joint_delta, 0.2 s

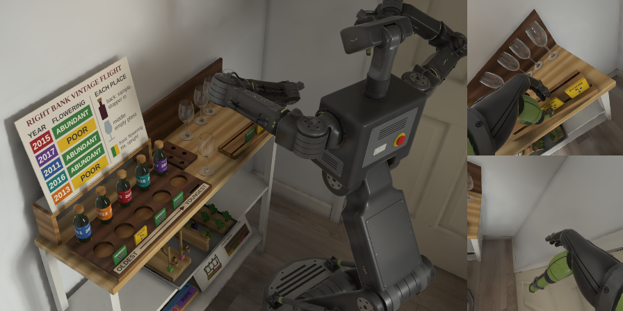R joints 103 78 -61 129 -96 105 -119, 365 -332 331, 0 0 -100, 96 -27 0, 96, tips 15 -12 123, 21 106 124, 4 106 125, -13 107 122, -28 104 102. L joints 94 16 -112 111 47 -86 118, 464 30 66, 7 2 -100, -97 -25 -7, 22, tips 15 -28 125, 24 -65 125, 7 -65 125, -10 -41 66, -21 -39 60. Torso joints 431. Base. Camera -748 1101 1256, 60 -47 -65, -59 -81 4

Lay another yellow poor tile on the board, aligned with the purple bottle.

R499501500501500499500500 L498492483493494512513489t500494500i500505500m500505500l500500500 B500500500
